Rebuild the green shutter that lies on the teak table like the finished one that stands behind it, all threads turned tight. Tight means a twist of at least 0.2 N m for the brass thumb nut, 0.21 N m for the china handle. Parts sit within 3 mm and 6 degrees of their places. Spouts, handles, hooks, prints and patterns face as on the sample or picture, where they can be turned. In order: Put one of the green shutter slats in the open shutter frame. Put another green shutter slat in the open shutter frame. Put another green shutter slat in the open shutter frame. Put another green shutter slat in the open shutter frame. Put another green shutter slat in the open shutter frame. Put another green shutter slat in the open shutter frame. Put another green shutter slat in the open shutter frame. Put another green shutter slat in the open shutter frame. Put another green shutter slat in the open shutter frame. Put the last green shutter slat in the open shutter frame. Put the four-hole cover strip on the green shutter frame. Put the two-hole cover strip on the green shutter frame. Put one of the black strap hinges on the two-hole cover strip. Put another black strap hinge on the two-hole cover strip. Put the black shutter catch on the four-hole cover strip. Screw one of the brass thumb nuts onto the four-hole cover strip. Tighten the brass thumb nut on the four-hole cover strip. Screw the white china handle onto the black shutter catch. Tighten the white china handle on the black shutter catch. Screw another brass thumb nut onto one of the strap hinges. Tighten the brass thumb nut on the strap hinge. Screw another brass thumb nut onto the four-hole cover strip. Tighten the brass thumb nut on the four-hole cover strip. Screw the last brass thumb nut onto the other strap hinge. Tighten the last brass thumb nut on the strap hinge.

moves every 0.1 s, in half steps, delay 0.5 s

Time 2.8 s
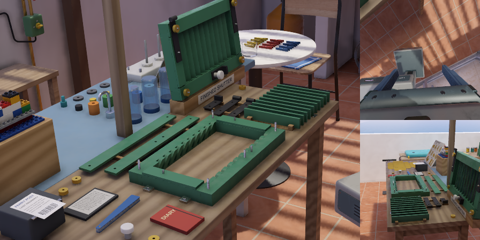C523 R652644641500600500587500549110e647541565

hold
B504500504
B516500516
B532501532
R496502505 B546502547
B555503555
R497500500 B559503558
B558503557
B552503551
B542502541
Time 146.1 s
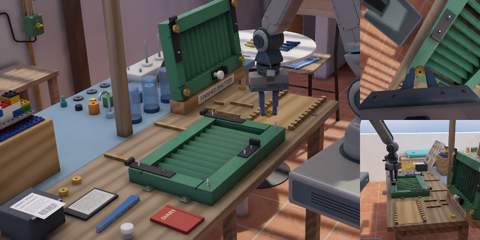C523 R557677664500600500400500494026e588548620

hold
hold
R500518500
R500538500
R500544500
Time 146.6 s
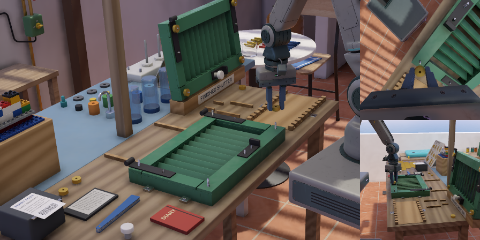C523 R562677671500600500401500486026e590549624

R500538500e489514531
R502530499502498499500e497512528
R500526500e499510524
R499526498e498512526
R499526498e494512523
R500518500e495508515
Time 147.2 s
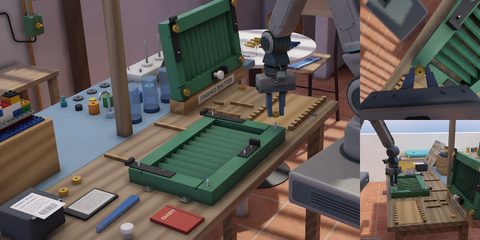C523 R562683671500600499401500487026e587551628

R500506500e498504504
Re498502501
hold
R500502500500508500500
R500502500500550500500
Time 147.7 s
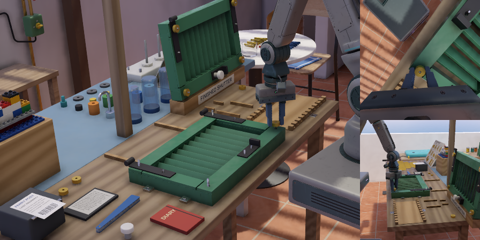C523 R562690671501600500401501486026e586554635

R500502500500596500500
R500502500500622500500e465504480
R501502497500626500500
R501502497500626500500
R499502498500626500500
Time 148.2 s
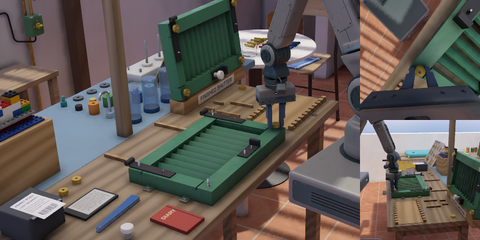C523 R562691671501600500401501487026e585554636

R499502498500628500500e460508476
R499502498500628500500
R499502498500626500500
R499502498500626500500
R498502497500628500500e456514474
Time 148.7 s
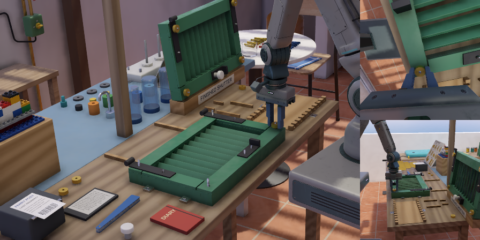C523 R562691671501600500435501576026e578555631

R498502497500628500500
R498502497500626500500
R498500497500626500500
R497500499500626500500e451526470
R497500499500628500500
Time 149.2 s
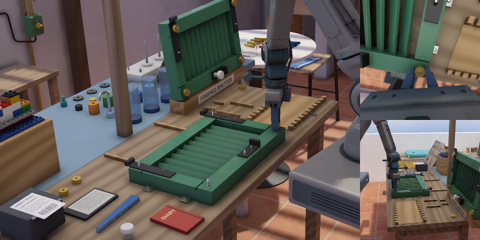C523 R562691671501600499540500592026e569557625

R497500499500628500500
R497500499500626500500
R497500499500626500500e451536470
R499500498500626500500
R500500500500626500500
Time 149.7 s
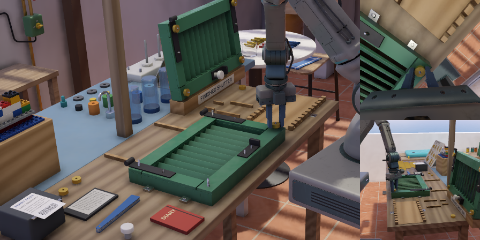C523 R562691671500600500600500504026e559561618

R500500500498626501500e457540475
R500500500500626500500
R500500500500616500500
R500500500500576500500
R500500500500522500510
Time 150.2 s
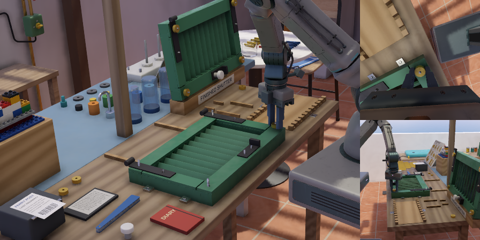C523 R562691671500600501546501411026e547569611

R500500500500456500507e509490506
R500500500500404500500
R500500500500380500500
R500498500500374500500e540462524
R500498500500374500500
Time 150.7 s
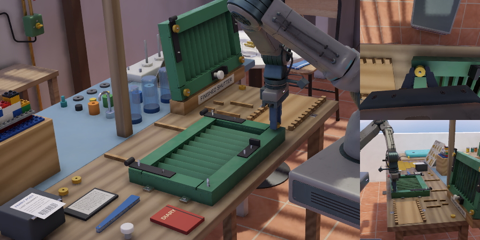C523 R562691671500600501451501413026e538578606

R500500500500374500500
R502500499500374500500e541468526
R502500499500374500500
R500500500500376500500
R501498502500376500500
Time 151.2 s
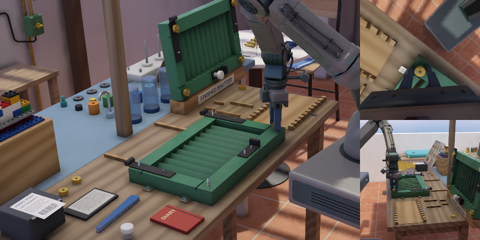C523 R562691671500600500524501403033e545571610

R500498500500374500500
R499500498500374500500e536482522
R500500500500376500500
R500500500500376500500
R500500500500376500500
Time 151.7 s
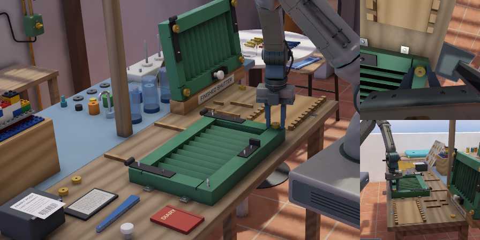C523 R562691671500600500598500480033e556563617

R500500500500374500500
R500500500500374500500
R502498499500376500500e531492518
R501500502500376500500
R500500500500376500500
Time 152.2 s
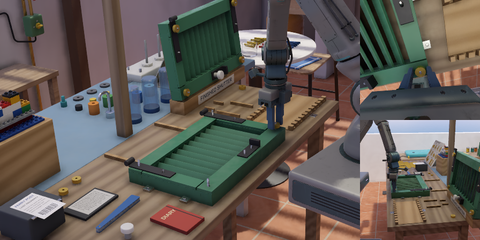C523 R562691671500600499560500580033e566558624

R500500500500376500500
R502498499500376500500
R500500500500376500500
R500500500500384500500e528498517
R500500500500424500500
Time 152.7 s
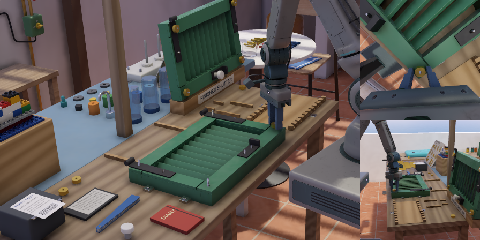C523 R562691671501600500454501589033e576555629

hold
hold
hold
R500500500498546501467
R500500500498592501500
